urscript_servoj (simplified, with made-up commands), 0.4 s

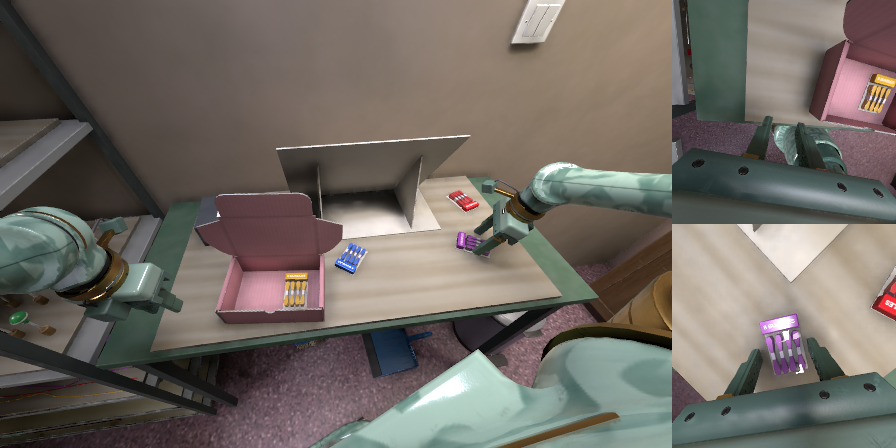R joints 88 100 -109 99 117 -58 -33, 341 -551 42, 22 18 -96, 64 -77 0, 63. L joints 99 44 -101 115 108 -84 71, 454 149 125, 9 -14 -99, -43 -90 9, 32. Torso joints 307. Base. Head -27 47. Camera 149 -36 542, 61 -31 -73, -45 -89 0
right: servoj([1.5388, 1.7485, -1.8965, 1.7215, 2.0361, -1.0063, -0.5842])
right: rq_move(109)
left: servoj([1.7228, 0.7662, -1.7596, 2.0049, 1.8789, -1.4720, 1.2392])
left: rq_move(180)
set_torso([0.307])
set_base([0.000, 0.000, 0.0000])
set_head([-0.4684, 0.8251])

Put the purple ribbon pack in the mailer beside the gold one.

right: servoj([1.5245, 1.7283, -1.9185, 1.7066, 2.0281, -0.9614, -0.6014])
left: servoj([1.7225, 0.7660, -1.7596, 2.0041, 1.8791, -1.4719, 1.2387])
set_base([0.000, 0.000, 0.0005])
set_head([-0.4660, 0.8244])
